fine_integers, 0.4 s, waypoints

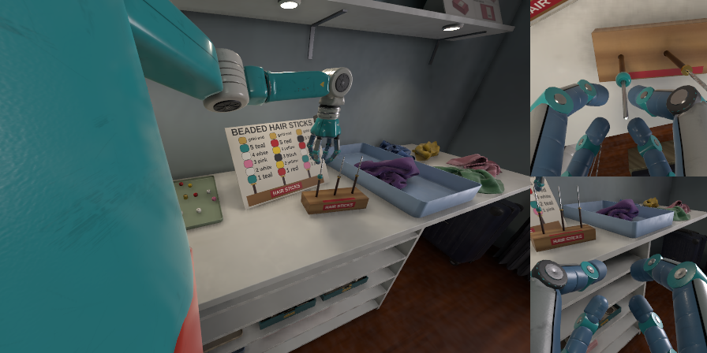R 320 -29 147, 85 53 0, 38 -61 -70, 30, tips 0 -22 123, 22 0 123, 0 21 123, -22 0 123. L 554 429 192, 0 0 -100, 96 29 1, 26, tips 0 19 123, 20 0 123, 0 -20 124, -20 0 123. Base. Head 58 28. Camera 124 77 406, 47 75 -47, 85 -53 0
32032,-2928,14690,-17531,1849,-13766,2955,0,-2173,12311,2154,0,12299,0,2121,12323,-2152,0,12299,55412,42872,19197,18669,25254,103,2565,0,1930,12318,1968,0,12349,0,-1975,12352,-1974,0,12288,0,0,0,10135,4884

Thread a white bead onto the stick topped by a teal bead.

32020,-2938,14701,-17534,1847,-13769,2939,0,-2177,12280,2126,0,12322,0,2149,12333,-2126,0,12322,49162,44047,25236,18672,25267,70,2631,0,1945,12318,2025,0,12352,0,-2034,12352,-1952,0,12290,-14,2,-4,10133,4884
